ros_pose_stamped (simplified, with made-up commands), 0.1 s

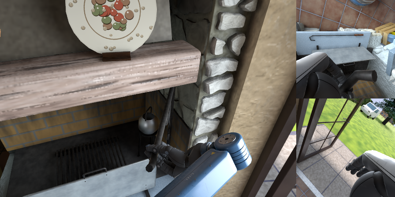R 795 31 1434, 0 0 -100, 100 0 0, 136, tips 21 -15 175, 30 148 177, 6 149 178, -18 150 173, -40 147 146. L 609 585 1269, -67 74 3, 4 0 100, 0, tips 23 -54 175, 29 -72 177, 6 -71 177, -17 -82 172, -39 -77 155. Camera 442 124 1834, 26 78 -57, 95 -32 0
right_pose: {position: {x: 0.7950, y: 0.0311, z: 1.4343}, orientation: {x: 0.707, y: 0.707, z: -0.001, w: 0.000}}
right_gripper: {position: 0.1363}
right_thumb: {thumb_x: 0.0212, thumb_y: -0.0155, thumb_z: 0.1753}
right_index: {index_x: 0.0299, index_y: 0.1484, index_z: 0.1770}
right_middle: {middle_x: 0.0056, middle_y: 0.1491, middle_z: 0.1780}
right_ring: {ring_x: -0.0178, ring_y: 0.1497, ring_z: 0.1727}
right_little: {little_x: -0.0399, little_y: 0.1470, little_z: 0.1459}
left_pose: {position: {x: 0.6090, y: 0.5852, z: 1.2687}, orientation: {x: 0.240, y: -0.655, z: -0.666, w: 0.266}}
left_gripper: {position: 0.0000}
left_thumb: {thumb_x: 0.0231, thumb_y: -0.0543, thumb_z: 0.1752}
left_index: {index_x: 0.0292, index_y: -0.0719, index_z: 0.1771}
left_middle: {middle_x: 0.0060, middle_y: -0.0709, middle_z: 0.1765}
left_ring: {ring_x: -0.0174, ring_y: -0.0824, ring_z: 0.1724}
left_little: {little_x: -0.0394, little_y: -0.0771, little_z: 0.1551}

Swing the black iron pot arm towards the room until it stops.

right_pose: {position: {x: 0.7959, y: 0.0310, z: 1.4338}, orientation: {x: 0.707, y: 0.707, z: -0.001, w: 0.000}}
left_pose: {position: {x: 0.6197, y: 0.5809, z: 1.2698}, orientation: {x: 0.248, y: -0.654, z: -0.663, w: 0.267}}
left_gripper: {position: 0.0003}
left_thumb: {thumb_x: 0.0247, thumb_y: -0.0818, thumb_z: 0.1641}
left_index: {index_x: 0.0283, index_y: -0.0566, index_z: 0.1708}
left_middle: {middle_x: 0.0061, middle_y: -0.0654, middle_z: 0.1735}
left_ring: {ring_x: -0.0171, ring_y: -0.0791, ring_z: 0.1713}
left_little: {little_x: -0.0391, little_y: -0.0758, little_z: 0.1545}
